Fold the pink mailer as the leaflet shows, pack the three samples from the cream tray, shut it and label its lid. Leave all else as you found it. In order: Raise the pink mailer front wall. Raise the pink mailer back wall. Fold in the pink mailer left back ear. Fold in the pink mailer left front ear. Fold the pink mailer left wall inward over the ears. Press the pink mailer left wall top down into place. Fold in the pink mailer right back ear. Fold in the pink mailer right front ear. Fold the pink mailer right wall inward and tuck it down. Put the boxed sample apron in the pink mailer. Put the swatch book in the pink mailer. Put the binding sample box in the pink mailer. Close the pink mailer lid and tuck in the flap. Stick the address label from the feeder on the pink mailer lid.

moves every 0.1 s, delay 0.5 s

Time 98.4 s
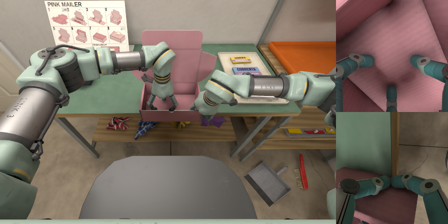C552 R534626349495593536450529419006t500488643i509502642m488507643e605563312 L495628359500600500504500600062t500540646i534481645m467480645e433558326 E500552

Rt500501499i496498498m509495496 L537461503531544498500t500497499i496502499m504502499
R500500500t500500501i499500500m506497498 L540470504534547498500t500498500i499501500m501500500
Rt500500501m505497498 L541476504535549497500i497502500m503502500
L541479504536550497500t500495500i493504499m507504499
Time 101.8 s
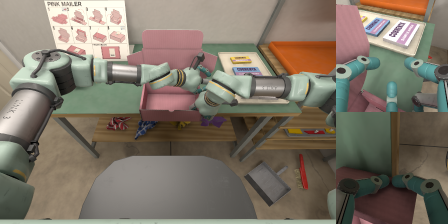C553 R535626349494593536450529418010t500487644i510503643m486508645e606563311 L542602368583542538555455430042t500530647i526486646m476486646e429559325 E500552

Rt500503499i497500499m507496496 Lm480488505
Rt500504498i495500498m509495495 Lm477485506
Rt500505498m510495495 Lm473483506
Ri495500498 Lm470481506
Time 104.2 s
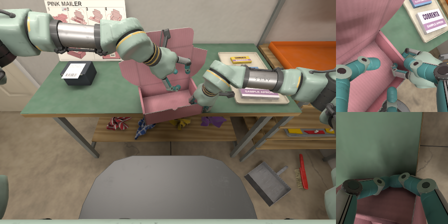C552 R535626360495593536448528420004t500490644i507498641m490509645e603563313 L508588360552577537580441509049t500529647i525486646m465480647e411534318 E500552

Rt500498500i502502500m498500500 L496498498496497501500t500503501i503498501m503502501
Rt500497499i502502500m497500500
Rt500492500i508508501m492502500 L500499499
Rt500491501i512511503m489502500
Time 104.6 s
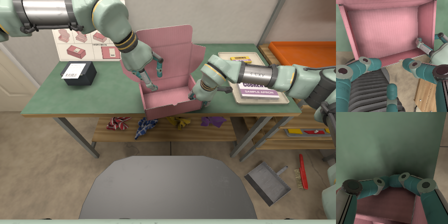C552 R535626366497593536446528421005t500490644i508498642m490510645e600563315 L485587353535593513569465564039t500525646i522488646m472484646e404526312 E500552

Rt500491502i514514504m489502501
Ri508509504m495501501
Rt500497501i503504502m499500501
R500489499t500496501i501502501m500500501 L490498491499491500500t500498499i498502499m503502499
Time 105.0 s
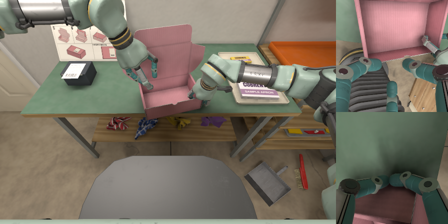C553 R535626367497593536446529421011t500486644i510499642m487511645e600563315 L483587352533594509566470569039t500527646i523486646m475486647e403526311 E500552

R500472499 L471497478497474501500t500493498i492505497m509505497
R499455499t500496500i502502500m498501500 L453496466496458501500t500499500i499501500m502501500
R499445499 L442496458495449501500t500492498i491505497m510505496
R502443499t500496500i503502500m497502500 L439496456494446501500t500500501i501499502m500500501
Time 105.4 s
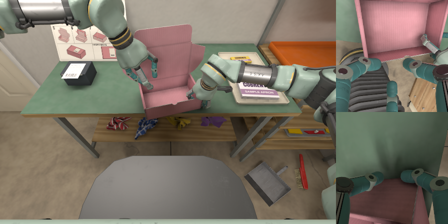C553 R535626366497593536446529421034t500477646i523512646m477513646e600563315 L483587352533594509566470569039t500528647i523486646m476486647e403526311 E500552

R509446499499498499500 L440496457494445501500t500497501i499501501m502501501
R525461498496495499500t500497500i502502500m497502500 L440496458494445501500t500499501i500500502m500500502e463495458
R546482496493491498500 L441496458494445501500t500497501i497501501m502501501
R561497488491488497500t500498500i502502500m497501500 L441496457493445501500t500496500i497502500m503502500
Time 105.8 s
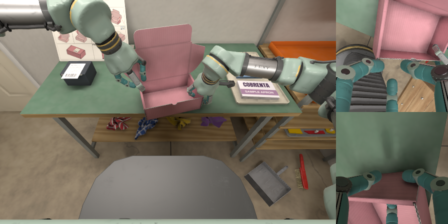C553 R535617366497593536446529421038t500473647i524513646m477513647e600559315 L473586346529595515543473586030t500524646i520489645m480489645e396524306 E500552

R567502478490487497500t500498500i502501500m498501500 L441496457493445501500t500496500i496502500m504502500
R566500469490486497500t500497500i503501500m498501500 L451496464494454502500t500496498i495503498m504503498
R564498462490486497500t500498500i502501500 L469497477496471501500t500490495i486508493m513508493
R562497459490486496500t500498500i502501500m498501500 L486498489t500498499i497502499m502502499
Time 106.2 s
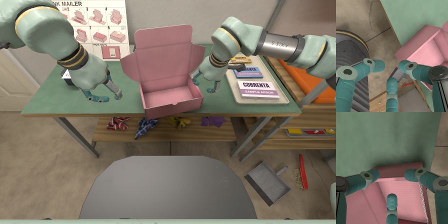C552 R539601366496594534449528419045t500469647i526515646m474515647e603549314 L453586332516596523484479597025t500521646i518490646m483490646e381523292 E500552

R561496459490486496500m498501500 L496499497499496501500t500493498i492505496m508505496
R550496466492488497500t500499500i501501500 Lt500504503i506497504m494496504
R531497478495492498500 Lt500500501i499501500m501500500
R514498489 Lt500505503i506496504m494496504
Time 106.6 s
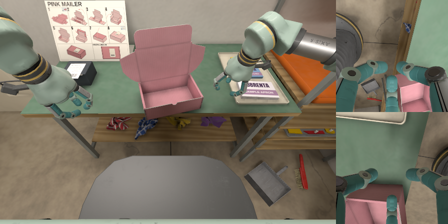C552 R560602360495597523462520409050t500466647i529517646m471516647e617547304 L434585319502598522434485573015t500516645i513492646m487493645e370524278 E500552

hold
R500498499 Lt500502501i504497502
hold
hold
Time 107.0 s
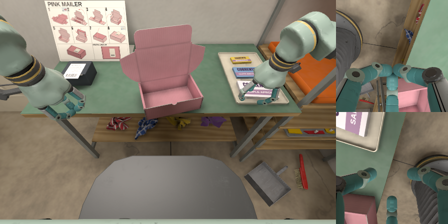C552 R579601347496599513477512403054t500465647i530517647m469517647e629545290 L432585318500598521429485569005t500512645i509495644m491495644e369525275 E500552

hold
hold
L501499498
hold
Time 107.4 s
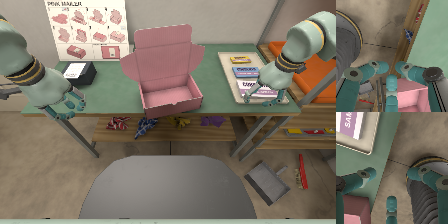C552 R581601346497599511479510403054t500465647i530518647m469518647e631544287 L432585318500598521429485569014t500515647i513493647m487493647e369524275 E500552

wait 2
L513506501500498499500t500503500i503499500m498498500
L526514503500495499500t500504500i503498500m497498500
L537521505500494499500t500506500i505497500m495497500e528497542
L541523506500493499500t500503500i503498500m497498500e532498545
Re499497501 L541524506500494498500t500505500i505497500m495497500e534501544
L541524505500493498500
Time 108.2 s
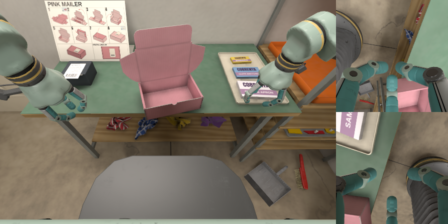C552 R581601346497599511479510403054t500465647i530518647m469518647e631544287 L432585318500598521429485569014t500515646i513492647m487493647e369524276 E500552

L541524505500494498500t500506500i506497500m494497500
L541524505500493498500t500503500i503498500m497498500
L541524505501494498500t500506500i506497500m494497500
L541523505501493498500t500504500i503498500m497498500
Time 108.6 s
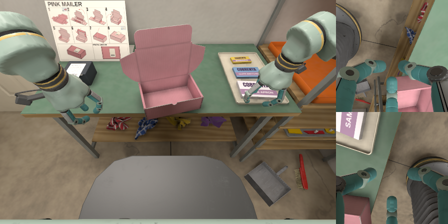C552 R581601346497599511479510403054t500465647i530518647m469518647e631544287 L442590320499598521425486565024t500520647i517490647m483490647e376523287 E500552

L540523505500494498500t500507500i506497500m494497500
L540524505500493498500t500503500i503498500m497498500
L539525506501494498500t500507500i506497500m494497500e543518527
L539526507503495499500t500503500i503498500m497498500
